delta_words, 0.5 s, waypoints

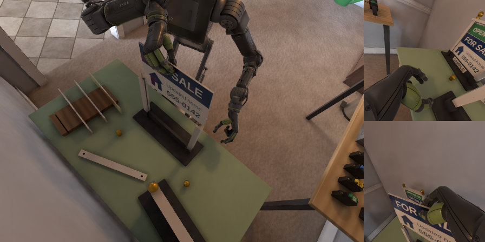R 14 446 389, 55 63 -54, -54 -22 -81, 0, tips 16 40 124, 21 55 125, 5 51 124, -12 48 120, -28 51 109. L 267 845 334, -69 57 -44, -61 -14 78, 47, tips 15 -16 124, 24 -78 126, 6 -78 125, -10 -40 66, -21 -39 59. Base. Camera 961, 9 90 43, 100 -10 0

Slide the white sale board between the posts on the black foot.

R left 1 up 14 tipaway 0 open 1t498530485i499483492m500491495r501497499l500500500 L right 0 tipaway 0t500500500i500499500m500499500r500500500l500500499 B500500500
